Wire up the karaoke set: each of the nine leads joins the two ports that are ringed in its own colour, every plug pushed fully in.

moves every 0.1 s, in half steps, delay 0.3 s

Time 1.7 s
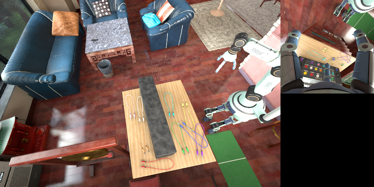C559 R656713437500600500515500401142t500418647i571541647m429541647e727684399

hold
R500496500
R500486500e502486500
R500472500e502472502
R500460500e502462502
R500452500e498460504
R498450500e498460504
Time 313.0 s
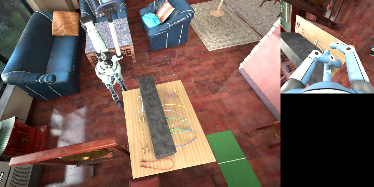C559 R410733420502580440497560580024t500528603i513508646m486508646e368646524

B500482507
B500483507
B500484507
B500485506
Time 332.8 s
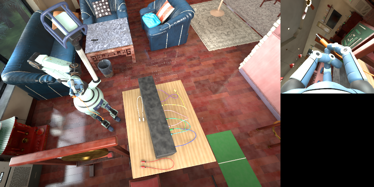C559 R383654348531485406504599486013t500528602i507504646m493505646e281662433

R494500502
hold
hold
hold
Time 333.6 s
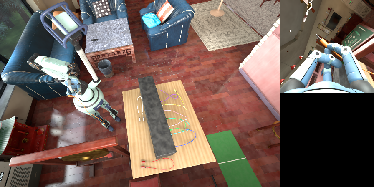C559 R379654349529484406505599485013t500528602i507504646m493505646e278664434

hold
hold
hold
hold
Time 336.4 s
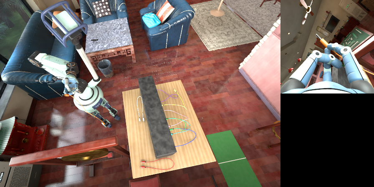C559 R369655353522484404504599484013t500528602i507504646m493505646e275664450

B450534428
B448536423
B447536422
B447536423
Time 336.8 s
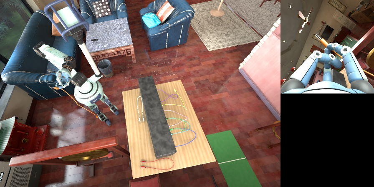C559 R347654370503484401501599484013t500528602i507504646m493505646e274664484

B449535425
B451534428
B454531432
B458528439
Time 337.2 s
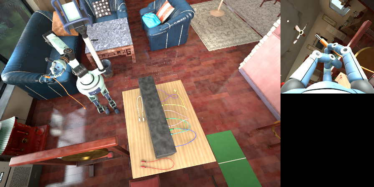C559 R325654395479484404497599484013t500528602i507504646m493505646e282664523

B463524446
B469520456
B476515466
B483510476
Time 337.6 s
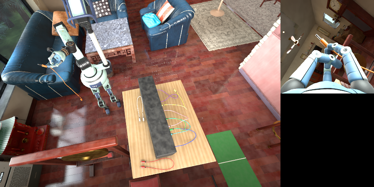C559 R312654419460484410494599485013t500528602i507504646m493505646e295664552

B490505486
hold
B500501500
B500502500
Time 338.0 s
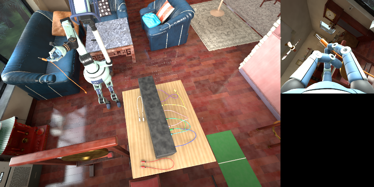C559 R308654432452484414492599486013t500528602i507504646m493505646e301664563

B499504499
B499505499
B498506499
R500500498 B498506498
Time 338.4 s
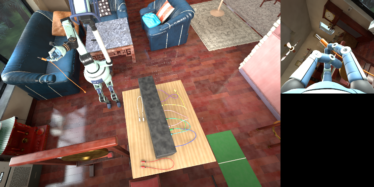C559 R308654431451484414492599486013t500528602i507504646m493505646e302664564

B498507498
B498509498
B497511498
B497512497
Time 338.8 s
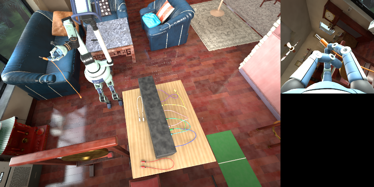C559 R310654433451484414492599486013t500528602i507504646m493505646e305664565

B497512497
B497513497
B497514496
B496515496
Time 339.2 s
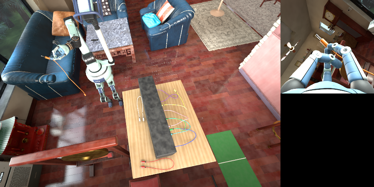C559 R314654435450484415492599486013t500528602i507504646m493505646e310664567

B496517496
B496518496
B495519496
B495519495
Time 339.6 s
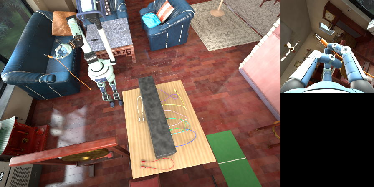C559 R319654438449484415492599486013t500528602i507504646m493505646e317664570

B495520495
B495522495
B494523495
B494524494
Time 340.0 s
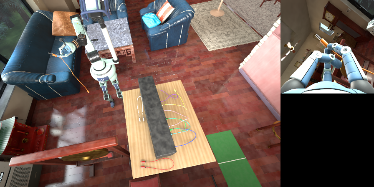C559 R326654442448484416492599486013t500528602i507504646m493505646e326664574

B494524494
B494525494
B494526494
B494527493
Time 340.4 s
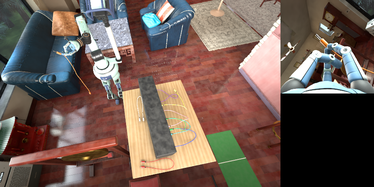C559 R335654446447484417492599486013t500528602i507504646m493505646e337664579

B493528493
B493529493
B493529493
B492530493
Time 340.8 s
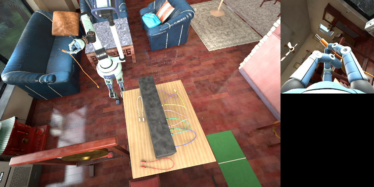C559 R344654451445484418491599486013t500528602i507504646m493505646e349664583

B492531492
B492532492
B492533492
B492533492
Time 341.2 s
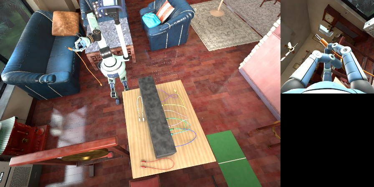C559 R355654456443484419491599487013t500528602i507504646m493505646e363664589

B492534492
B492535492
B492535492
B491536491
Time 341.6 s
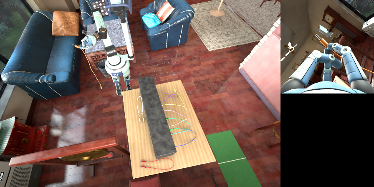C559 R367654462441484421491599487013t500528602i507504646m493505646e379664594

B491537491
B491537491
B491537491
B491538491
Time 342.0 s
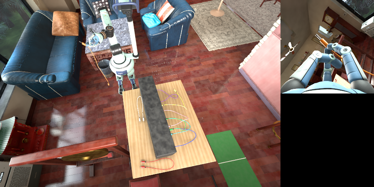C559 R381654467439484422490599487013t500528602i507504646m493505646e396664599

B491539491
B490539491
B490539490
B491539490
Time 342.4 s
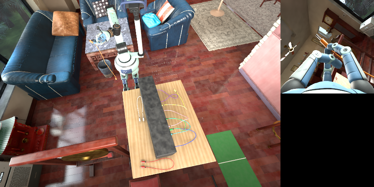C559 R395654473437484424490599487013t500528602i507504646m493505646e414664604

B491540491
B490540491
B490540490
B490540490
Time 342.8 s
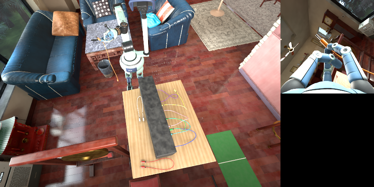C559 R410654478435484426490599488013t500528602i507504646m493505646e433664609

B490541490
B490541490
B490541490
B491541490
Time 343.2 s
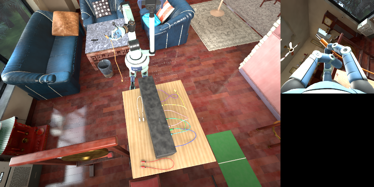C559 R426654483433484428489599488013t500528602i507504646m493505646e453664613

B491541490
B490541490
B490541490
B490541490
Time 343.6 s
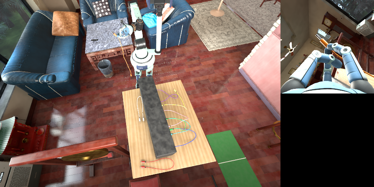C559 R442654488431484430489599488013t500528602i507504646m493505646e473664617

B490541491
B490541491
B490541490
B490541490
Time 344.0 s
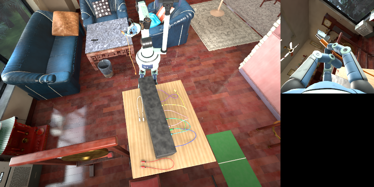C559 R459654492428484432489599489013t500528602i507504646m493505646e493664620

B490540490
B490541490
B490540490
B491540491
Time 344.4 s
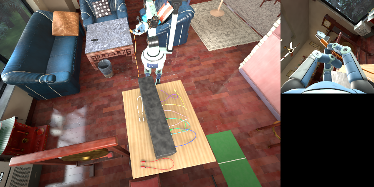C559 R475654495426484434488599489013t500528602i507504646m493505646e514664623

B491539491
B491539490
B490538490
B490538491
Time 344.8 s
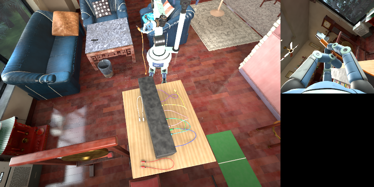C559 R491654499425484436488599489013t500528602i507504646m493505646e533664624

B491538491
B491538491
B491537491
B491536491
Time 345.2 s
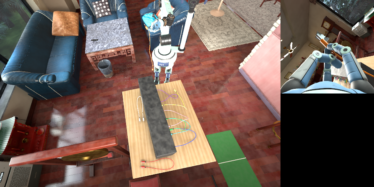C559 R507654501423484439488599490013t500528602i507504646m493505646e553664626

B492536492
B492535492
B492535492
B491534492
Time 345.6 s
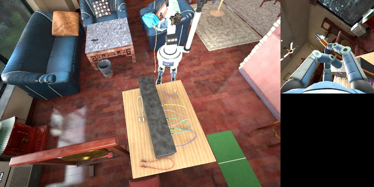C559 R522654503421484441487599490013t500528602i507504646m493505646e571664626

B492533492
B492533492
B492532492
B492531492
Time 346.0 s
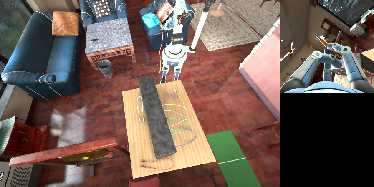C559 R536654504420484443487599490013t500528602i507504646m493505646e588664626

B493531492
B493530493
B493529493
B493528493
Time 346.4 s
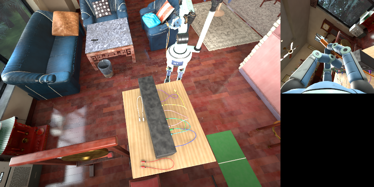C559 R549654505418484445487599491013t500528602i507504646m493505646e604664626

B493527494
B493526494
B494525494
B494525494
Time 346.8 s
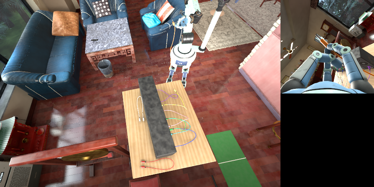C559 R561654506417484447487599491013t500528602i507504646m493505646e618664626

B494524494
B495523494
B495522495
B495521495
